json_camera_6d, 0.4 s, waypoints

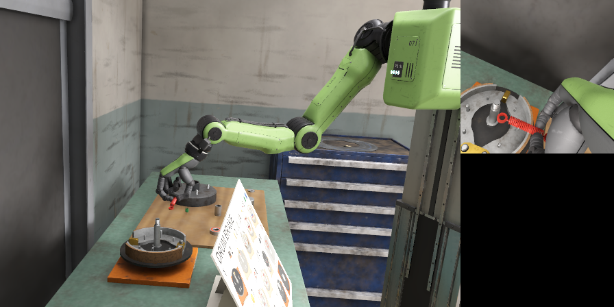R -151 133 1186, 4 100 5, -99 3 13, 1, tips 18 34 106, 18 56 108, 7 45 65, -10 42 57. Base. Camera 1380, 6 -97 -22
{"arm": {"position": [-0.151, 0.133, 1.186], "rotation": [-0.129, 0.058, -0.990, -0.991, 0.030, 0.131], "gripper": 0.001, "thumb": [0.018, 0.034, 0.106], "index": [0.018, 0.056, 0.108], "middle": [0.007, 0.045, 0.065], "ring": [-0.010, 0.042, 0.057]}, "base": [0.000, 0.000, 0.000]}

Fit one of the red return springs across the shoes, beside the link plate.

{"arm": {"position": [-0.150, 0.133, 1.186], "rotation": [-0.128, 0.058, -0.990, -0.991, 0.030, 0.130], "gripper": 0.000, "thumb": [0.018, 0.038, 0.105], "index": [0.019, 0.053, 0.106], "middle": [0.007, 0.045, 0.064], "ring": [-0.010, 0.042, 0.057]}, "base": [0.000, 0.000, 0.082]}
